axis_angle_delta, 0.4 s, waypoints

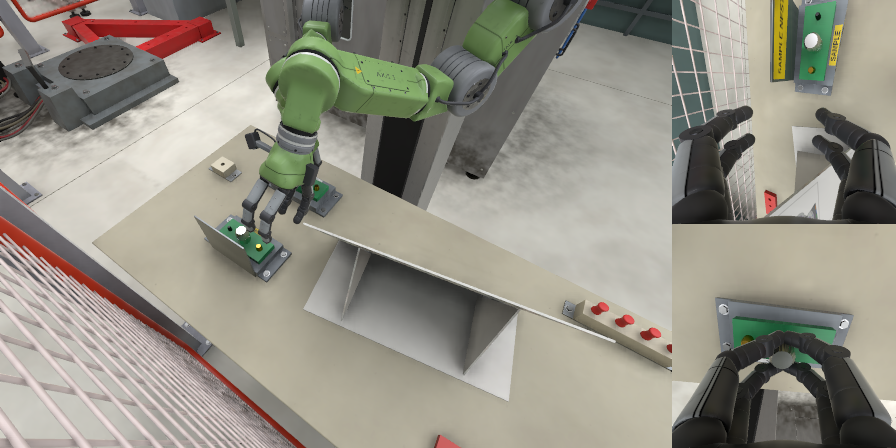R 299 -39 62, -1 0 -100, 35 -94 0, 0, tips 20 -5 144, 18 6 145, -18 3 145, -18 -7 145. L 481 120 187, 43 3 -90, -88 -21 -43, 70, tips 18 43 146, 18 -43 146, -18 -43 146, -18 43 146. Base. Camera 633 428 643, -41 -41 -82, -72 69 1

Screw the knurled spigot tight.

right position: -0.1 0.1 0.1; rotation: 0.00 0.00 -1.00 52.9; gripper: 0.0; thumb: -0.1 1.0 -0.5; index: 0.0 -1.8 -1.1; middle: 0.0 -1.7 -1.2; ring: 0.0 1.9 -1.1
left position: 0.0 0.0 0.0; gripper: 7.0; thumb: 0.0 0.0 0.0; middle: 0.0 0.0 0.0; ring: 0.0 0.0 0.0
